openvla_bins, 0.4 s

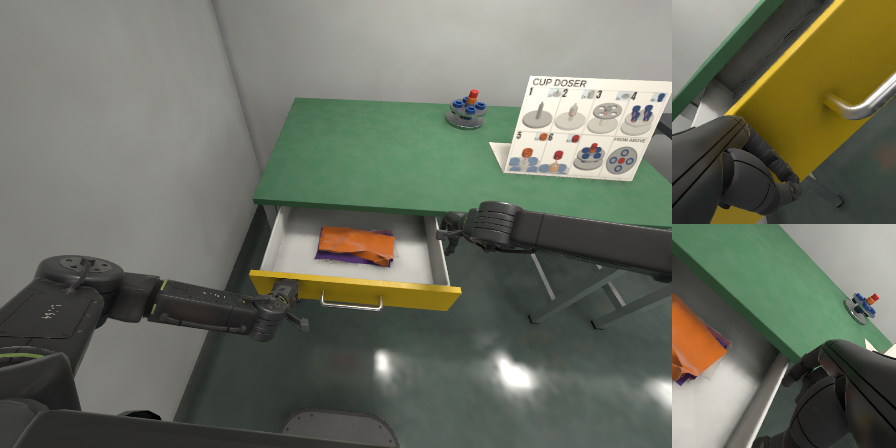R 265 40 633, 0 64 77, 9 -76 64, 35, tips 12 6 104, 13 72 106, 5 37 63, -8 33 55, -18 32 50. L -117 213 730, 1 57 82, -15 82 -56, 0, tips 12 -33 104, 15 -42 105, 6 -36 57, -8 -35 51, -18 -34 46. Base. Head 5 50. Camera 1444, 0 -64 -77

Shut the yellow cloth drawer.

128 128 128 128 128 128 112 128 128 128 128 128 128 128 128 128 128 128 128 128 128 128 131 103 148 137 128 125 0 128 128 128 128 128 128 128 128 127 128 128 128 128 128 128 128 128 128 128 128
